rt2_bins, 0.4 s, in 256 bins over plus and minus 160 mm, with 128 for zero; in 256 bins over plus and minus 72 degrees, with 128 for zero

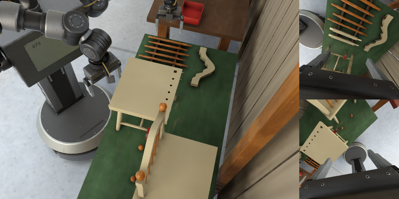R 455 30 534, 0 0 -100, 0 -100 0, 110. L 266 550 316, 16 -16 -97, 76 65 2, 110. Base. Camera 981 -229 1375, -38 34 -86, 66 75 1

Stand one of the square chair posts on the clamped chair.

0 128 128 128 128 128 128 0 128 106 72 132 126 82 0 128 128 128
